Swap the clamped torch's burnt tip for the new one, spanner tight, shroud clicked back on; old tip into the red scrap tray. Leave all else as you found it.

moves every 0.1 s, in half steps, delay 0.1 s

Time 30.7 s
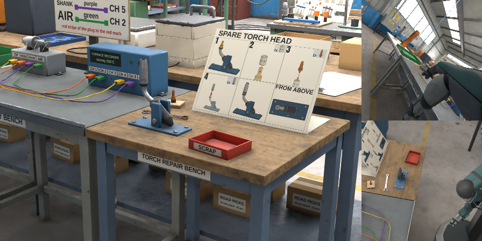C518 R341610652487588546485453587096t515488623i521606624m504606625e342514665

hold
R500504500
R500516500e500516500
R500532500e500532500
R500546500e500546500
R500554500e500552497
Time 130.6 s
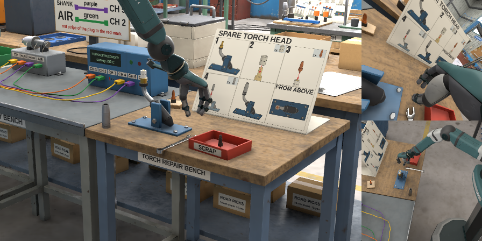C518 R511633672503600499587498548026t515526625i524567625m506567626e439511631

B510500500
B525500501
B539500502
B544500502
B538500502
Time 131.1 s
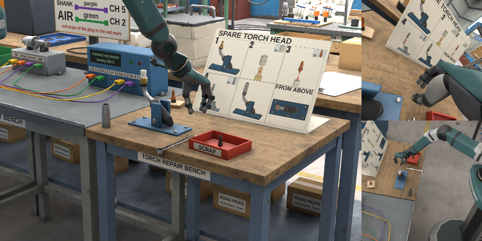C518 R516633683503600499587498549026t515526625i524567625m506567626e444511644

B524500501
hold
hold
hold
hold
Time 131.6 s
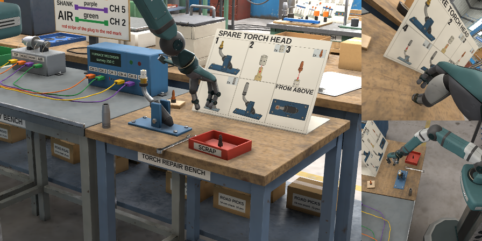C518 R519632691503600499587498549026t515526625i524567625m506567626e446511649

hold
R492498513500498500500
R484496532500494500500
R473494560500490503500
R463492583500486503500
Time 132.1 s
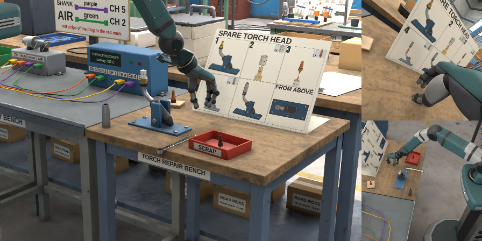C518 R517632695503600499586498551026t515526625i524567625m506567626e445511652

R454490598500484503500
R451490605501482502500
R450490606500482503500
R451488607500484503500
R450490606500484503500
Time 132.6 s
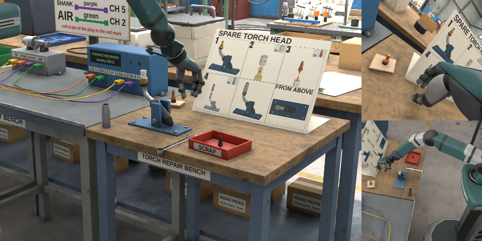C518 R505630721500600499577501563026t515526625i524567625m506567626e437513664

R452492602501484502500
R457494590501486502500
R466498571501490502500
R479504546501494502500
R488510524
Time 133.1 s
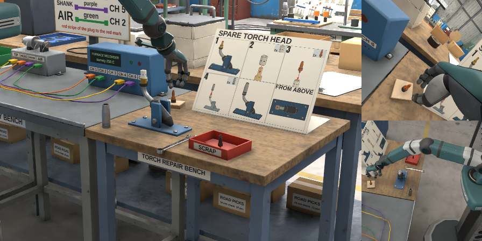C518 R495628743499600498570502572026t515526625i524567625m506567626e431520671

R493508510500498500500
hold
hold
R500500500
hold
hold
